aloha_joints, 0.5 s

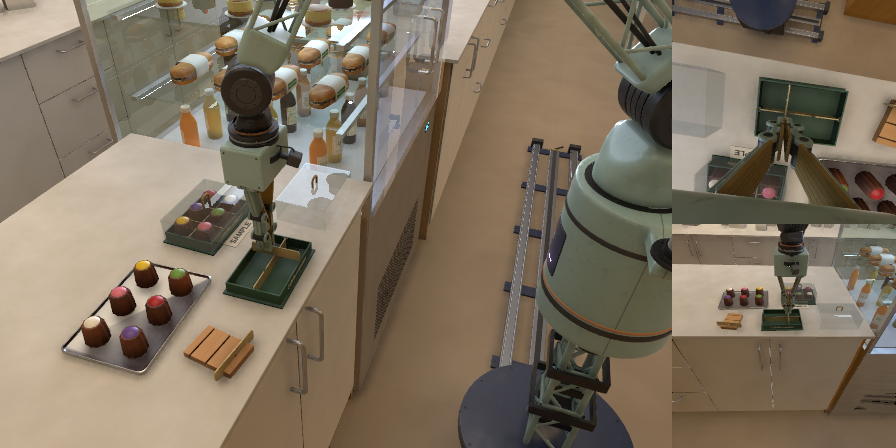R joints -22 45 109 0 26 20, 712 273 57, 0 0 -100, -3 100 0, 0. Torso joints 269. Base. Camera 282 1014 748, 27 -74 -61, -94 -35 1
[-0.381, 0.779, 1.906, -0.001, 0.461, 0.350, 0.00, 0.269, 0.000, 0.000, 0.000]

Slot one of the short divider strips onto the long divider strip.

[-0.381, 0.796, 1.909, -0.001, 0.439, 0.350, 0.00, 0.269, 0.000, 0.000, 0.000]
